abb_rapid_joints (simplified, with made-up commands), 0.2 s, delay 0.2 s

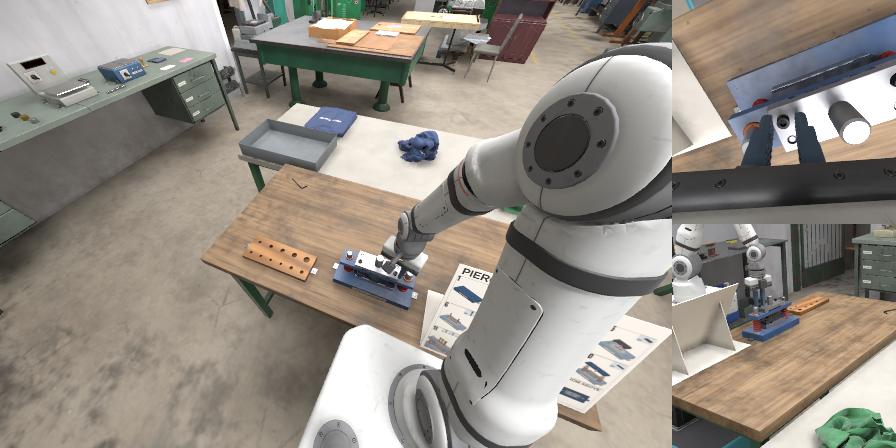R joints -27 16 141 0 24 -140, 350 147 140, -1 0 -100, 23 97 0, 21. Torso joints 582. Base. Camera -8 182 767, 56 26 -78, 42 -91 0
MoveAbsJ [-26.8,15.6,140.7,0.2,24.3,-140.1], v10, fine, tool0;
g_MoveTo 21.3;
Set_torso [581.8];
Set_base [0.0,0.0,0.0];

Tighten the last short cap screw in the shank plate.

MoveAbsJ [-27.1,15.7,140.7,-0.6,24.3,-163.7], v20, fine, tool0;
g_MoveTo 0.0;
Set_base [0.1,0.0,0.0];
